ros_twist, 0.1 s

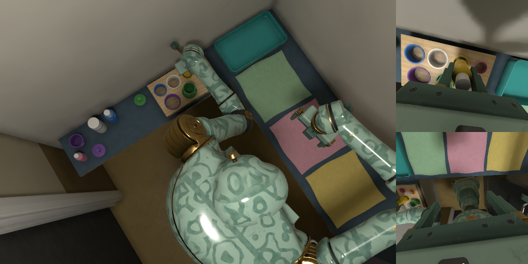R 348 5 412, 0 0 -100, 0 -100 0, 110. L 278 509 109, 4 21 -98, 98 -18 0, 37. Base. Camera -31 123 1472, 11 11 -99, 73 -68 1

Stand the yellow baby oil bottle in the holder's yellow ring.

right_twist: {linear: {x: 0.000, y: 0.000, z: 0.000}, angular: {x: 0.00, y: 0.00, z: 0.00}}
right_gripper: {position: 0.110}
left_twist: {linear: {x: -0.002, y: 0.004, z: -0.014}, angular: {x: 0.00, y: 0.00, z: 0.00}}
left_gripper: {position: 0.027}
cmd_vel: {linear: {x: 0.000, y: 0.000}, angular: {z: 0.00}}
